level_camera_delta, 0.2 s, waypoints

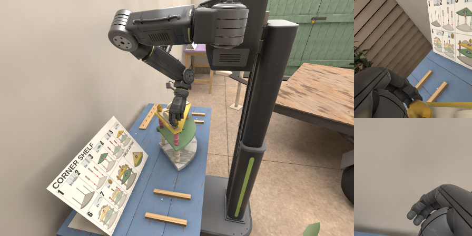R -85 258 1168, -25 85 -47, -89 0 46, 30, tips 13 18 104, 17 61 105, 3 60 105, -10 61 102, -24 62 92. L -25 444 637, 1 100 0, 37 0 93, 21, tips 15 -22 104, 21 -55 106, 6 -56 105, -8 -35 48, -18 -34 43. Base. Camera 729, -2 55 83, 100 4 0

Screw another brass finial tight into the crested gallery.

R500500499500500500501t500500500i500500500m500499500r500499500l500500500 L501499501500503501486t500497499i500503500m500502500r500501501l500500500 B500500500
